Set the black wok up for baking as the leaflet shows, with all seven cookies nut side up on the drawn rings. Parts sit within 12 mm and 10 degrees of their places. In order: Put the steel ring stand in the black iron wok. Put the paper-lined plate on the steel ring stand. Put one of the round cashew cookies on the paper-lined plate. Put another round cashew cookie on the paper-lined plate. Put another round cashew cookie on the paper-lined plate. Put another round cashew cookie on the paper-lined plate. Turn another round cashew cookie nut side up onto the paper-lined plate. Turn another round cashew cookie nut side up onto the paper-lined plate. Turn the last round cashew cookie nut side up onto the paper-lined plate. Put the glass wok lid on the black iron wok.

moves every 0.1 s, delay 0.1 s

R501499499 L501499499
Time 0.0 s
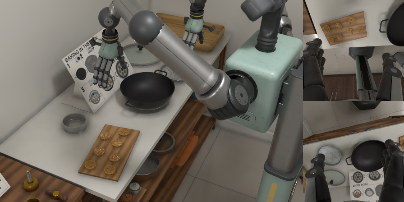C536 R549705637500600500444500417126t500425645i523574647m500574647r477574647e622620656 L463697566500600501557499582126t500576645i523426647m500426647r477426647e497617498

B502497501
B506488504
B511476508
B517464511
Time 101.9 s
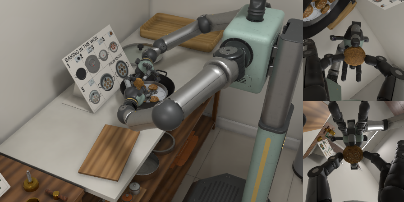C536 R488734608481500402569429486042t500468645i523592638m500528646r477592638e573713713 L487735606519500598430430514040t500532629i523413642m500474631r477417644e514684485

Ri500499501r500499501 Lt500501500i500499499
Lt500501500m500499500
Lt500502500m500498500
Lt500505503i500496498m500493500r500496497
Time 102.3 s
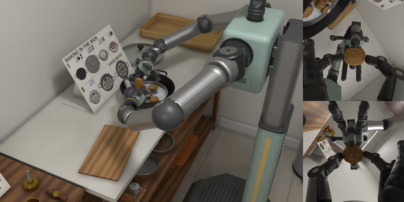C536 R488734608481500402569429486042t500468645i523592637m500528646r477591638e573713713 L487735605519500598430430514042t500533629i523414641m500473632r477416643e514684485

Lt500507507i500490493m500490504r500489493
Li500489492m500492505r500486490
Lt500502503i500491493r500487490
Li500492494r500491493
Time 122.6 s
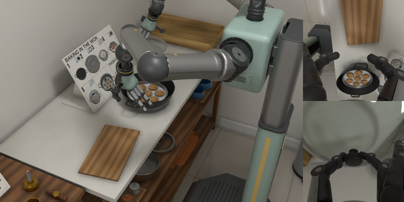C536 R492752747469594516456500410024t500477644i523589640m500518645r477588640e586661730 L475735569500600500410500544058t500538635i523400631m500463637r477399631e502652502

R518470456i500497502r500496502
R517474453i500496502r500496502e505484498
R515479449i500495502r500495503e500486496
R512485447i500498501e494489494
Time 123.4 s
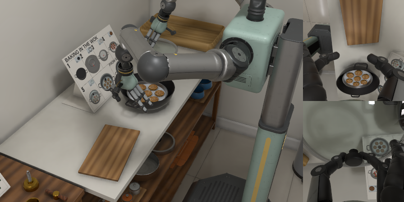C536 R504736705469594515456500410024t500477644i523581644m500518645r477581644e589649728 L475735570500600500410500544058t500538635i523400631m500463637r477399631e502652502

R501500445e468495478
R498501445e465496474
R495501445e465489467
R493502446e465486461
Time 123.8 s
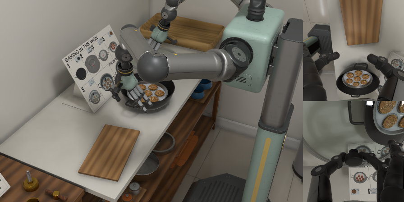C536 R503737681469594515456500410023t500477644i523578645m500518645r477580645e576647719 L475735569500600500410500544058t500538635i523400631m500463637r477399631e502652502

R493502447e466492460
R492503446e467499459
R492503447e469502458
R493504451e473504460
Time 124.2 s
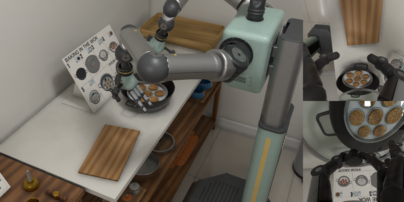C536 R499739657470594515456500410023t500477644i523578645m500518645r477580645e561643702 L475735569500600500410500544058t500538635i523400631m500463637r477399631e502652502

R495507463
R498510478
R500506491500500501500
hold
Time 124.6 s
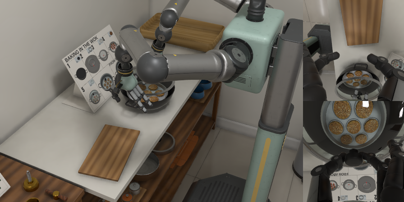C536 R497743640470594515456500410023t500477644i523578645m500518645r477580645e552646689 L475735569500600500410500544058t500538635i523400631m500463637r477399631e502652503

hold
hold
hold
hold
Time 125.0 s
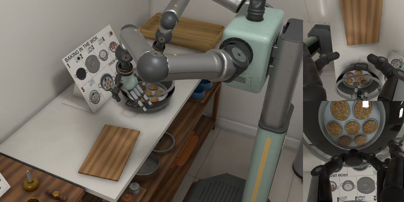C536 R497744640469594515456500410023t500477644i523578645m500518645r477580645e551646688 L475735569500600500410500544058t500538635i523400631m500463637r477399631e502652503

hold
R501498501
hold
hold
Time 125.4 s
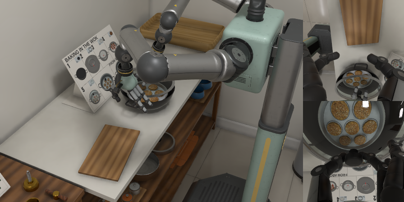C536 R496744640469594515456500410023t500477644i523578645m500518645r477580645e551646688 L475735569500600500410500544058t500538635i523400631m500463637r477399631e502652502

hold
R503504501501500499500
R504511501
R503512501
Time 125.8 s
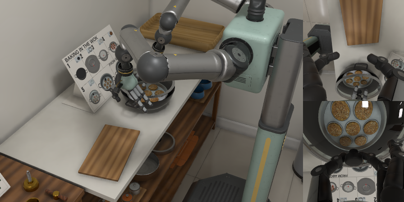C536 R497746640470594516456501410023t500477644i523578645m500518645r477580645e551647688 L475735569500600500410500544058t500538635i523400631m500463637r477399631e502652503

R502509501
R502508500500500500500
R502507500
R502503500
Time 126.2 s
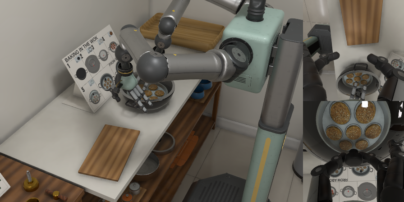C536 R497751640471594516456501410023t500477644i523578645m500518645r477580645e549650687 L475735569500600500410500544058t500538635i523400631m500463637r477399631e502652503

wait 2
R502500500t500520493m500474489
Rt500507498m500490497
Rt500499500m500500501
hold
Rm500501500
Rt500500499
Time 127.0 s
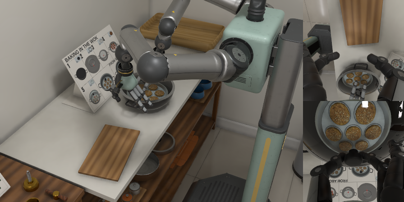C536 R497752640470594516456501410027t500474644i523578645m500520645r477580645e549651687 L475735569500600500410500544058t500538635i523400631m500463637r477399631e502652503

Rt500498499m500503500
Rt500493500i500508496m500510501r500507496
Rt500488500i500514492m500516501r500512493
Rt500490501i500519488m500519502r500516489
R501500500t500495501i500516489m500517501r500515489
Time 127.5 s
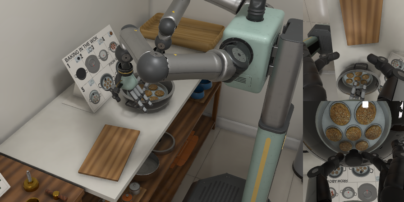C536 R497752640470594516456501410043t500467644i523587641m500528645r477588640e549651687 L475735569500600500410500544058t500538635i523400631m500463637r477399631e502652503

Ri500511491m500513501
R501498500i500507495r500507494
R501488500
R502476502m500497500
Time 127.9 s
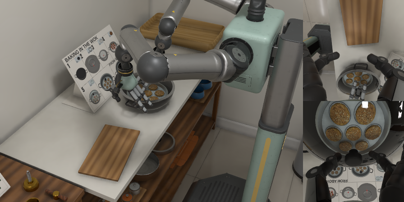C536 R497751640471594515456501410060t500464645i523601630m500542646r477601631e549651687 L475735569500600500410500544058t500538635i523400631m500463637r477399631e502652503

R506466508500500499500i500501499m500493500e513471504
R511462515499500498500m500492500r500501499e520463508
R520468526498500498500m500494500e526471522
R527480535498500497500
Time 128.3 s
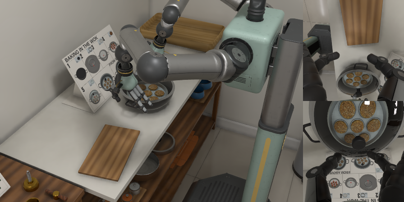C536 R500737644472595515456501410054t500464645i523602629m500536647r477602629e555640690 L475735569500600500410500544058t500538635i523400631m500463637r477399631e502652503

R529485539498500496500
R529486539497501495500
R529486538497501495500
R528485536498500496500e537489527
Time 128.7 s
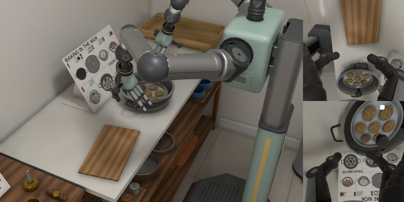C536 R512730661477597511456500410052t500464645i523603629m500534647r477602629e569635706 L475735570500600500410500544058t500538635i523400631m500463637r477399631e502652503

R523488529499500497500e532484515
R516492520499500498500e523490510
R509496510
R503498503500500499500
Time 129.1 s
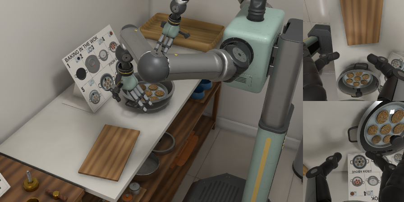C536 R520726672480598509456499410052t500464645i523603629m500534647r477602629e583631715 L475735569500600500410500544058t500538635i523400631m500463637r477399631e502652502

hold
hold
hold
hold
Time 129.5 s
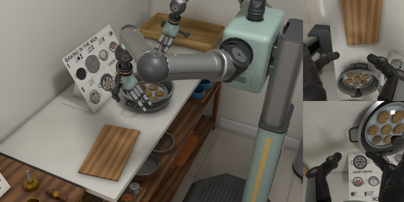C536 R520726672481598509456500410052t500464645i523603629m500534647r477602629e584630715 L475735569500600500410500544058t500538635i523400631m500463637r477399631e502652503

hold
R501500501
hold
hold
R502499500
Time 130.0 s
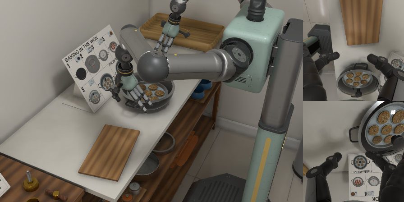C536 R520726672481598509456500410052t500464645i523603629m500534647r477602629e584631715 L475735569500600500410500544058t500538635i523400631m500463637r477399631e502652502

hold
hold
hold
hold
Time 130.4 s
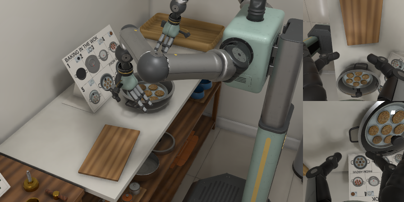C536 R521726672481598509456500410052t500464645i523603629m500534647r477602629e584630715 L475735569500600500410500544058t500538635i523400631m500463637r477399631e502652502

hold
hold
hold
hold
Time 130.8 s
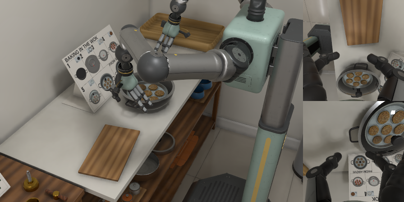C536 R521726672481598509456500410052t500464645i523603629m500534647r477602629e584630715 L475735569500600500410500544058t500538635i523400631m500463637r477399631e502652502

done
